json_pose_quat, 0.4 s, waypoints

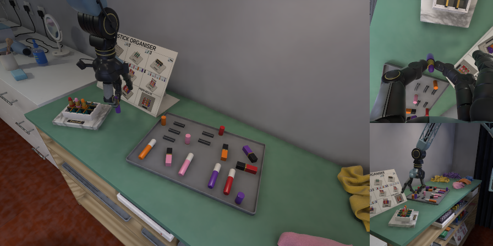R 680 68 144, 6 2 -100, 91 42 6, 11, tips 0 -20 175, 30 95 176, 0 15 178, -30 96 176. Camera 224 -422 581, 70 30 -65, 45 -89 8
{"arm": {"position": [0.680, 0.068, 0.144], "rotation": [0.018, 0.538, 0.843, 0.024], "gripper": 0.011, "thumb": [0.000, -0.020, 0.175], "index": [0.030, 0.095, 0.176], "middle": [0.000, 0.015, 0.178], "ring": [-0.030, 0.096, 0.176]}}

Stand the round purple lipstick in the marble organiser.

{"arm": {"position": [0.668, 0.212, 0.146], "rotation": [0.015, 0.554, 0.832, 0.023], "gripper": 0.000, "thumb": [0.000, -0.011, 0.172], "middle": [0.000, 0.001, 0.173]}}
